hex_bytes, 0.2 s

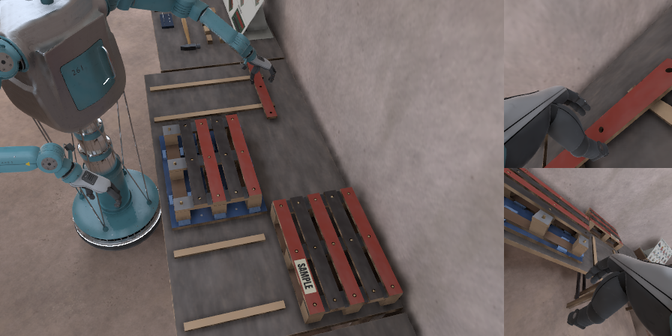R -418 1097 735, 0 100 1, 98 0 -18, 70, tips 15 4 125, 21 89 126, 4 89 125. L 102 1187 1461, 0 100 0, -97 0 -24, 69, tips 16 -5 124, 21 -89 125, 4 -88 125. Base. Camera 1245, 4 78 63, 100 -5 0

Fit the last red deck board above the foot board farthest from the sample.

8008008008008008004698008008008008008008008008008058049098008008007D180078380080087F800800871800800800800
